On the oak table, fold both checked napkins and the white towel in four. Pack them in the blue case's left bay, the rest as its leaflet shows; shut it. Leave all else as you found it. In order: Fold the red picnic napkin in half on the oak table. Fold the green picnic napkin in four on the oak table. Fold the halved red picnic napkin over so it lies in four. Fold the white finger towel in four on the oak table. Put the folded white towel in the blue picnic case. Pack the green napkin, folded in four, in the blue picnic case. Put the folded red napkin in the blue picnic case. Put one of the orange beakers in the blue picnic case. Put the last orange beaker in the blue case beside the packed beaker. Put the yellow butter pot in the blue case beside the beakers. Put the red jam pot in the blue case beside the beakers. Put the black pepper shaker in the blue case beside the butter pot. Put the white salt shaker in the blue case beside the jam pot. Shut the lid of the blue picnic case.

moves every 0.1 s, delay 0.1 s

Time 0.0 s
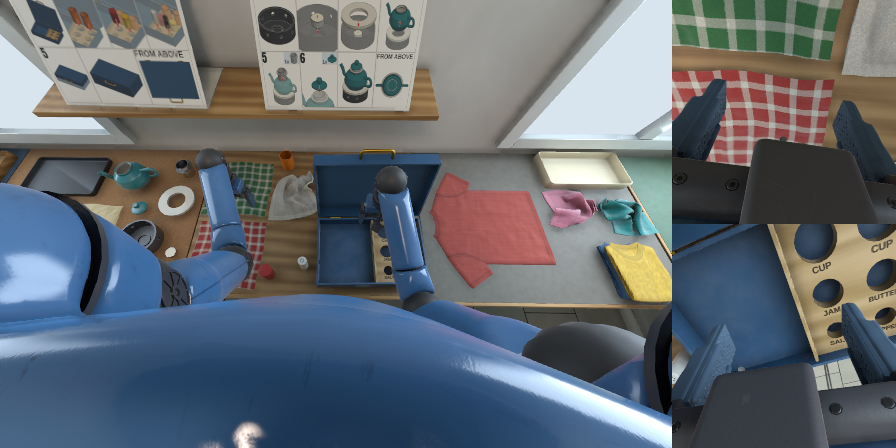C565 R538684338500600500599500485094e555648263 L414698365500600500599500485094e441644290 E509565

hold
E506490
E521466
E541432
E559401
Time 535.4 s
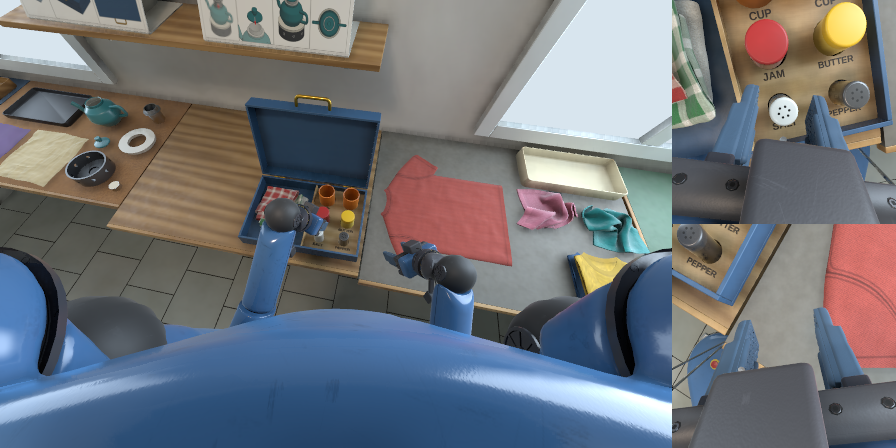C563 R547666313472581551588500547050e554643208 L491666340525589539585500447042e452652251 E500563

L500499517 B483500500
L500499516 B484500500
L500500516 B484500500
L500500516 B484500500
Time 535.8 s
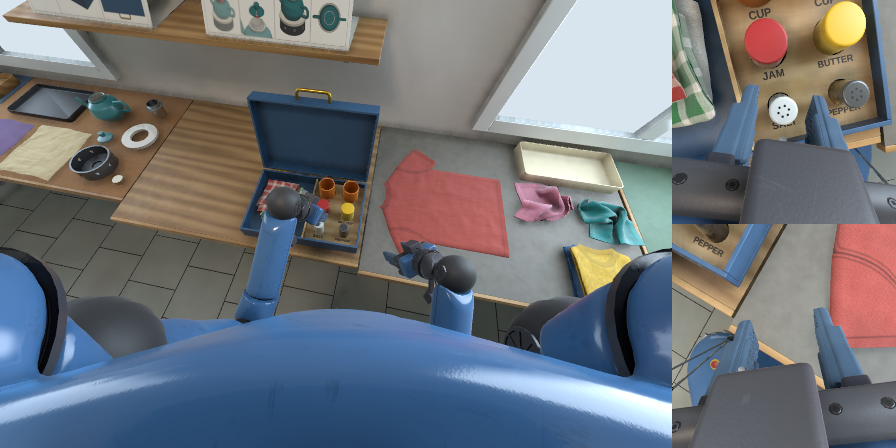C563 R547666313472581551588500547050e554643208 L491666347525589539585500447042e454652257 E500563

L500500515 B484500500
L500499515 B485500500
L500499514 B485500500
L500500514 B486500500
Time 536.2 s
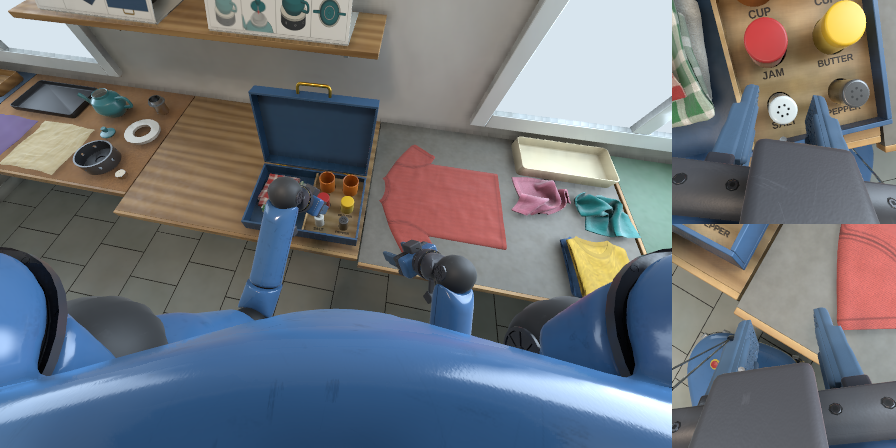C563 R547666313472581551588500547050e554643207 L491666353525589539585500447042e455651262 E500563

L500500513 B487500500
L500499512 B488500500
L500500511 B488500500
L500500511 B489500500
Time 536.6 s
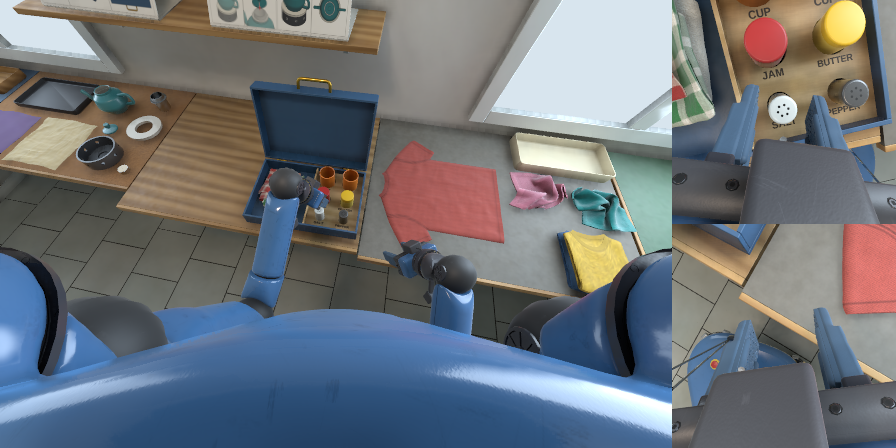C563 R547666313472581551588500547050e554643208 L491666359525589539585500447042e456650267 E500563

L500500510 B490500500
L500500508 B491500500
L500500507 B492500500
L500500506 B494500500
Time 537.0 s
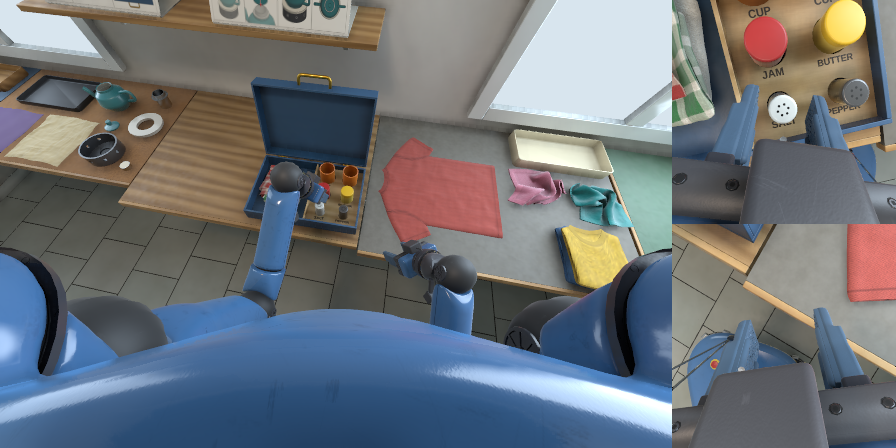C563 R547666313472581551588500547050e554643208 L491666362525589539585500447042e457649270 E500563

L500500506 B495500500
L500500505 B496500500
L500499503 B497500500
L500499502
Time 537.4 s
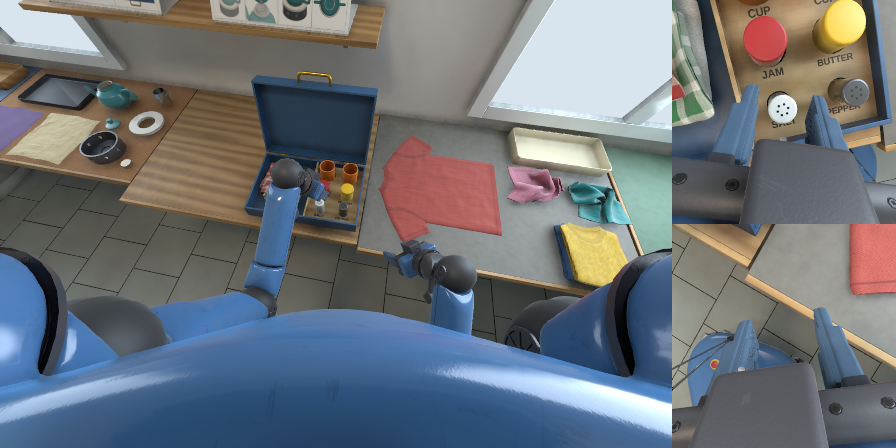C563 R547666313472581551588500547050e554643208 L491666364525589539585500447042e457649272 E500563

hold
hold
L500499501
L499492503502502501500
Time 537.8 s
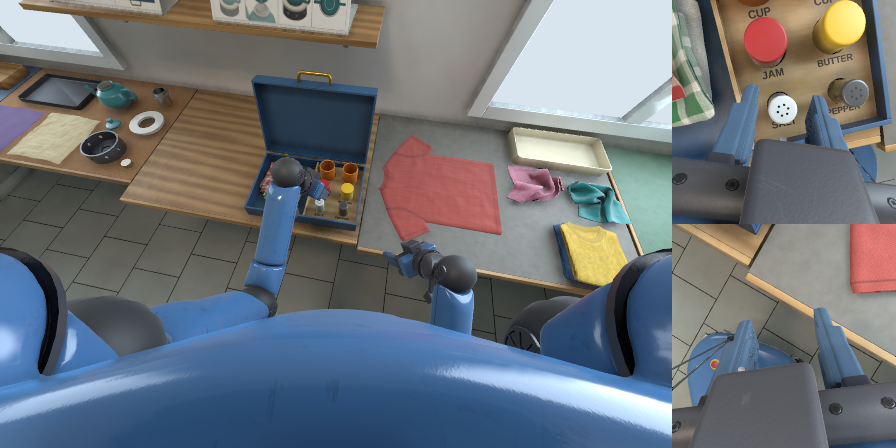C563 R547666313472581551588500547050e554643208 L491666365525589539585500447042e458649272 E500563

L498484507504505503500
L497475512507508505500
L496469515509510505500
L496467517509511506500
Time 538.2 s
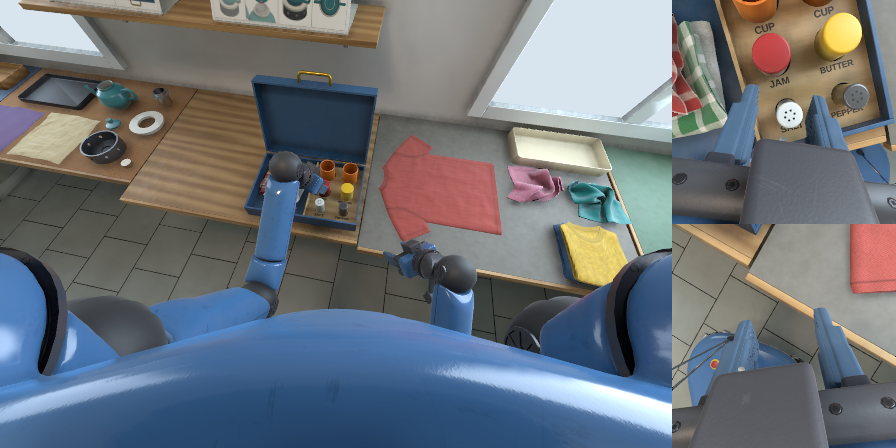C563 R547666313472581551588500547050e554643208 L490658369524587544579509440042e458647277 E500563

L496467518509512506500
L496468518509512507500
L497469518508511509497
L497470518507511510500
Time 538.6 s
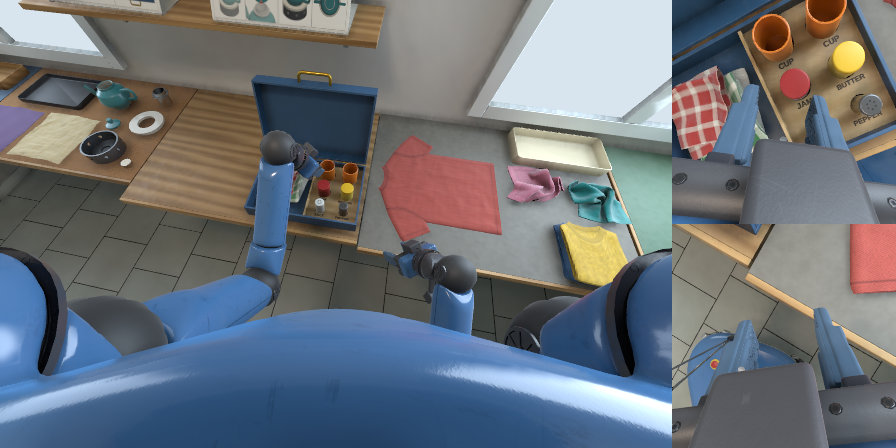C563 R547666313472581551588500547050e554643208 L488644377524583551566525429042e460643286 E500563

L497470518507512510500
L497471518507512510500
L497471519508511511500
L498472519508511511500
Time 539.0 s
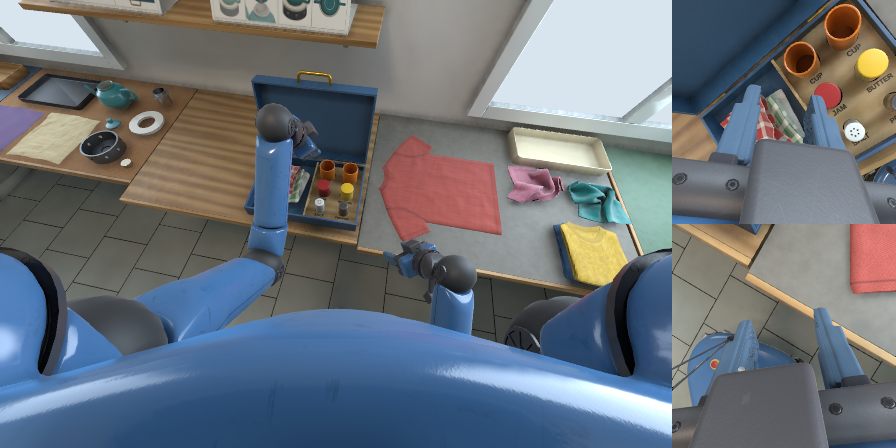C563 R547666313472581551588500547050e554643208 L486629386520580557545544422039e462637296 E500563

L498473520507511510500
L498473521507511510500
L498474522507511510497
L499475524506511510500
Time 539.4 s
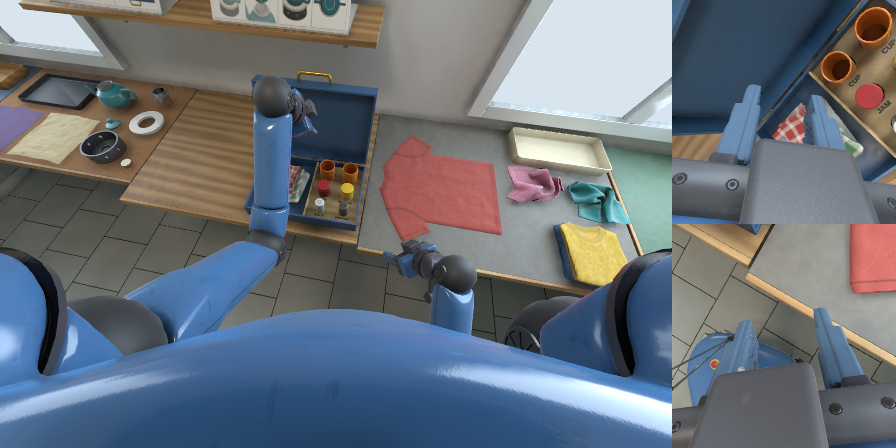C563 R547666313472581551588500547050e554643208 L486619394518577561526556422039e463631305 E500563

L499475526504510511500
L499474529503509511500
L500474531502509511500
L501478532502509511500
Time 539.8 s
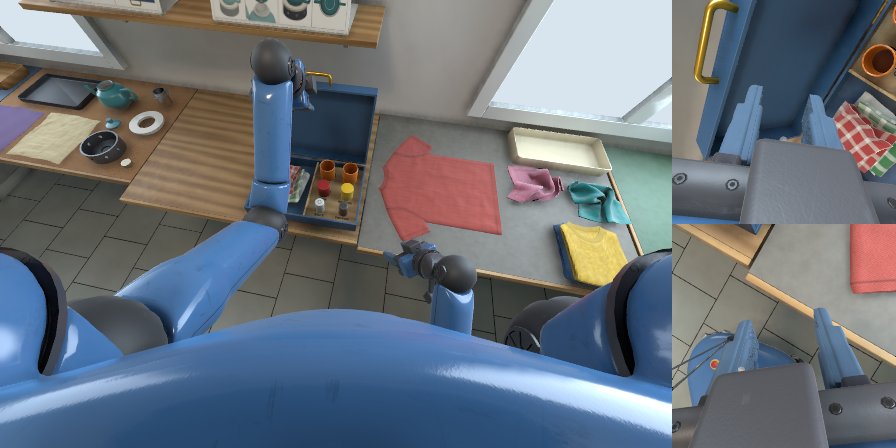C563 R547666313472581551588500547050e554643208 L485606408515577563501563422036e465619316 E500563

L501483533502508511500
L503492535502505507500
L504499534501503503500
L504504528501501501500
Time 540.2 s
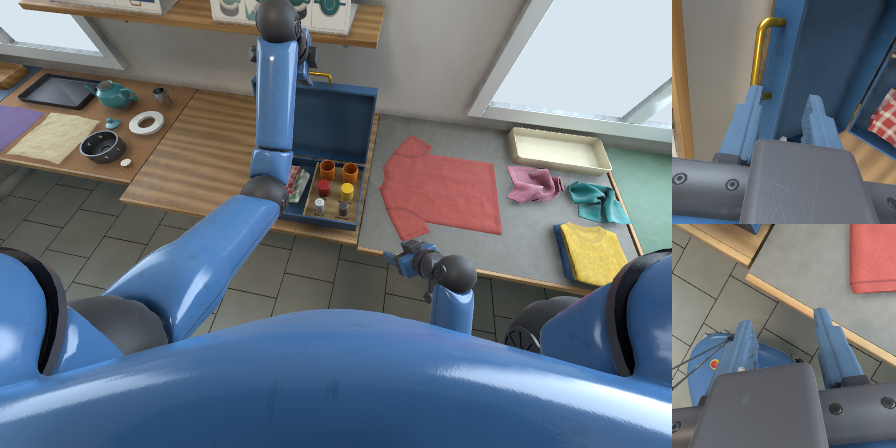C563 R547666313472581551588500547050e554643208 L486602421512577563487564424036e467607325 E500563

L503505521
L502504511
hold
hold
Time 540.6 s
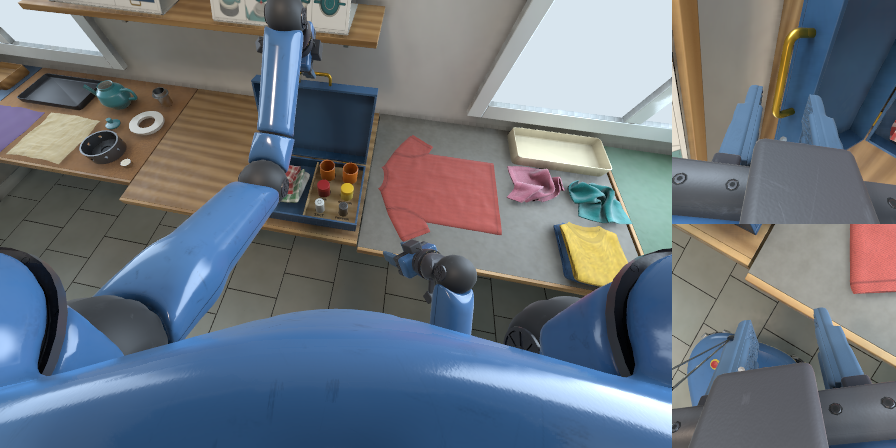C563 R547666313472581551588500547050e554643208 L487604428511577563487564425036e467603326 E500563

L500500499500500500500
L500500500
L500502503
L501505505500500500497
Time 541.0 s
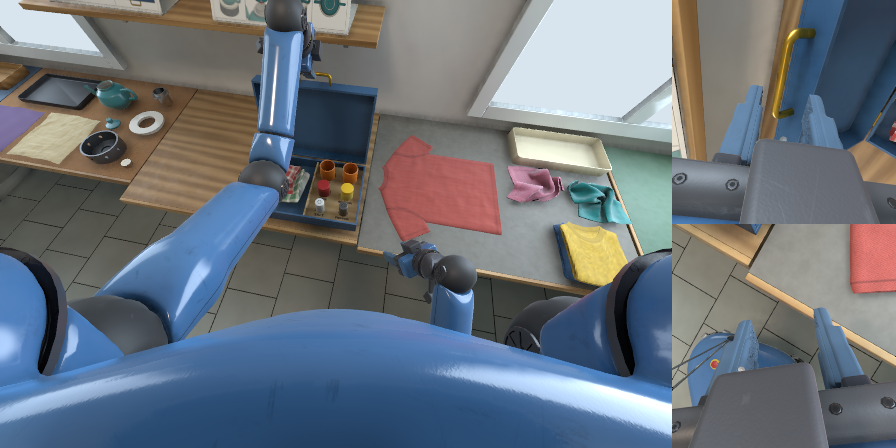C563 R547666313472581551588500547050e554643208 L487604429511577563487564425036e467603327 E500563

L501509508
L502511510500500500495
L502512511
L502512511
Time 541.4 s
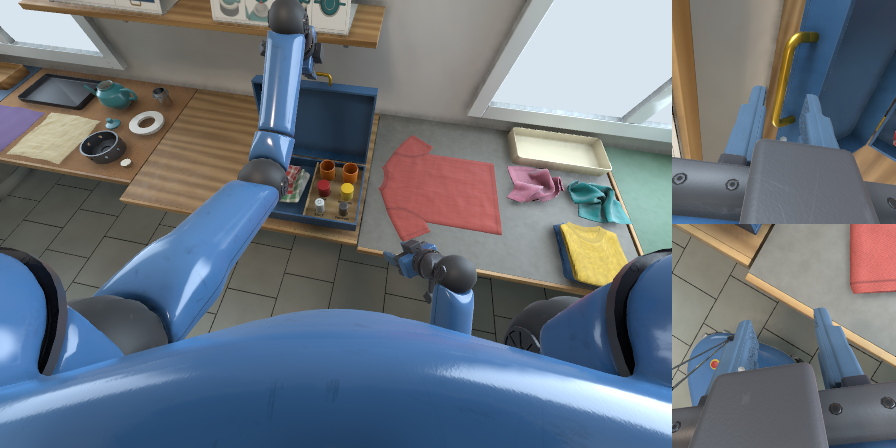C563 R547666313472581551588500547050e554643208 L488608432511577563487564424031e467602327 E500563

L502513511
L501513511
L501512511
L502511510500500500497
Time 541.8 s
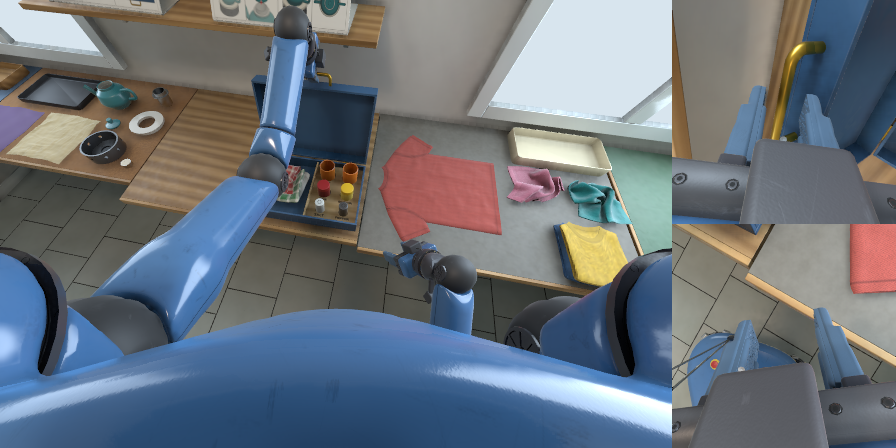C563 R547666313472581551588500547050e554643208 L489614438511577563487564424031e467599328 E500563

L502510508
L501507505
L500506503
L500506503
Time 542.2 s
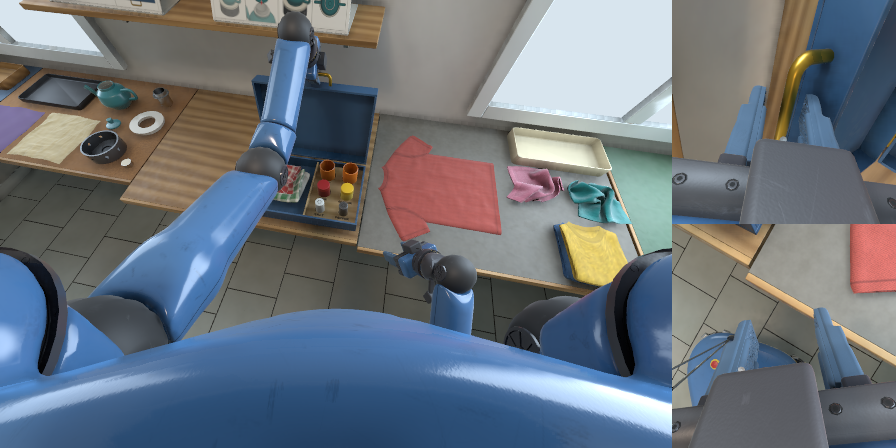C563 R547666314472581551588500547050e554643209 L489617441511577563486564424028e468597330 E500563

hold
hold
hold
hold
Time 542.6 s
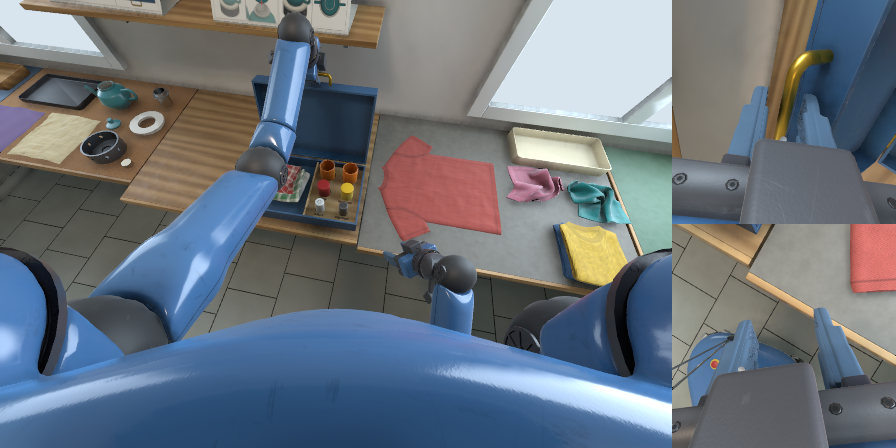C563 R547666313472581551588500547050e554643208 L489617441511577563486564424028e468597330 E500563

L500504502500500500497
L500503502
L500502501
hold
L500501500501500500497
hold
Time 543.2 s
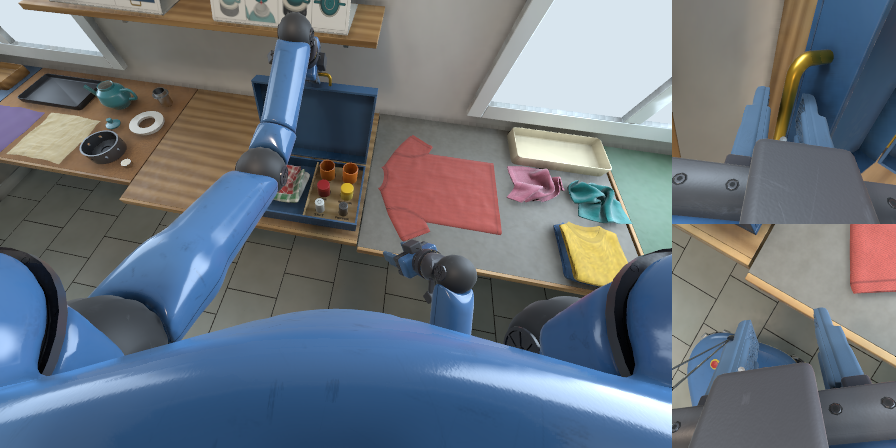C563 R547666313472581551588500547050e554643208 L489617440511577563486564424022e468598329 E500563

L500499500500500500497
hold
L500499500500500500497
hold
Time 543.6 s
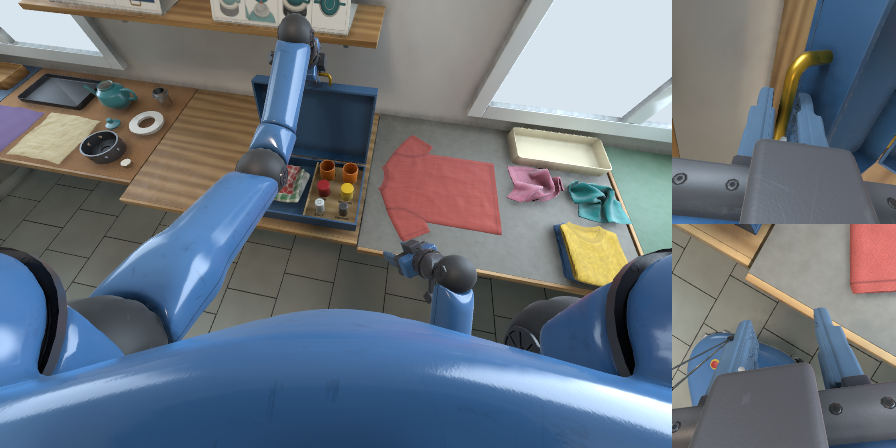C563 R547666313472581551588500547050e554643208 L489617440511577563486564424016e468598329 E500563

L500500500500500500497
hold
L500499500500500500497
hold
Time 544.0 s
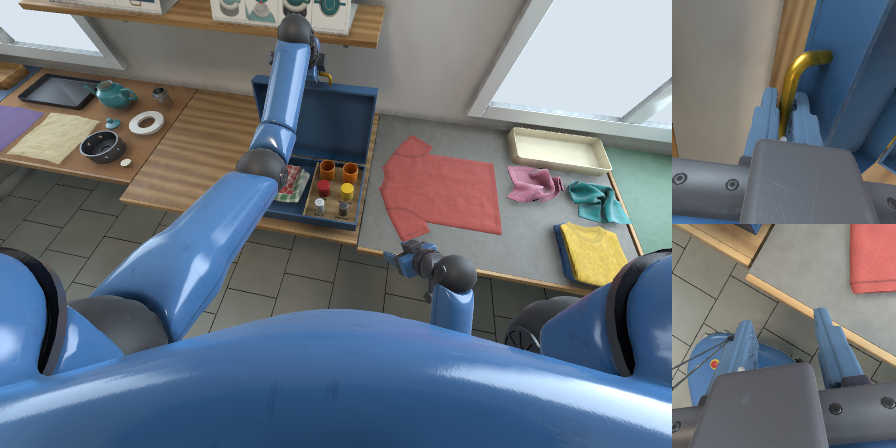C563 R547666313472581551588500547050e554643208 L489617440511577563486564424010e468598329 E500563

L500499500500500500497
hold
hold
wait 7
L499497495501499499500
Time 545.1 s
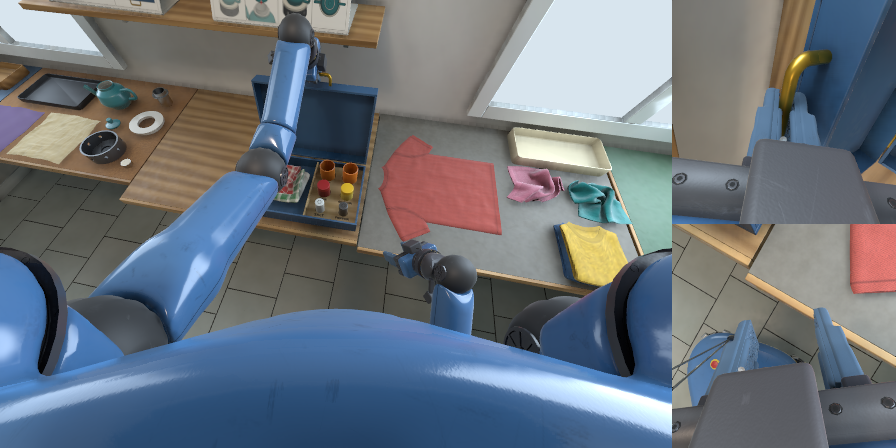C563 R547666313472581551588500547050e554643208 L489617440511577563486564424010e468598329 E500563

L498495490502499499500
L497494483503499499500
L496492477503499499500
L496493474502499499500
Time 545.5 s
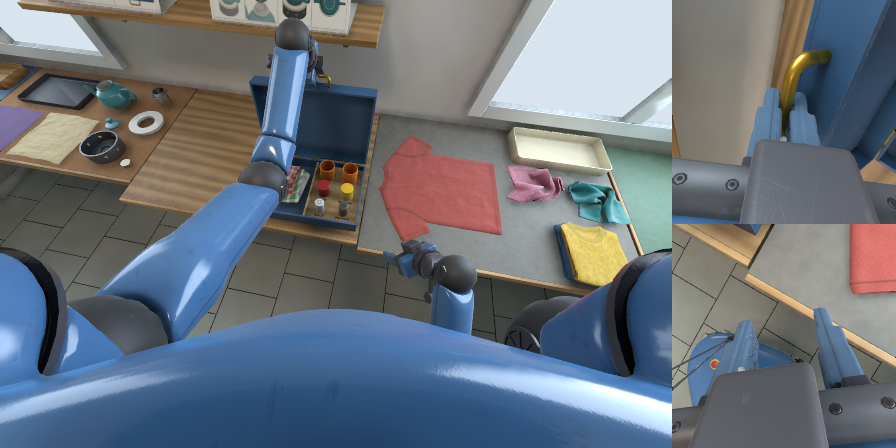C563 R547666313472581551588500547050e554643208 L488615432511574566486567427010e467607324 E500563

L496493475502499498500
L496494475502500498500
L496495476502500499500
L496496476502499499500
